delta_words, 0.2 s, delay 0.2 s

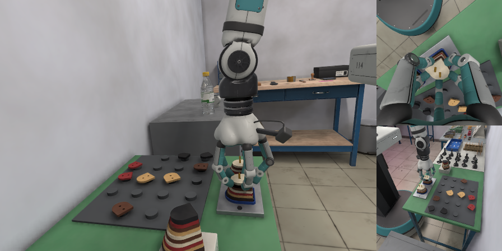R 97 250 449, 1 100 0, -97 0 23, 42, tips 0 -30 146, 28 -9 146, 17 23 146, -17 23 146, -27 -9 146. Base. Camera 303, -2 26 97, 100 9 0

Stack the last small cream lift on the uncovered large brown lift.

R down 5 tipaway 0 open 4t500498500i502500500m502502500r499502500l498499500
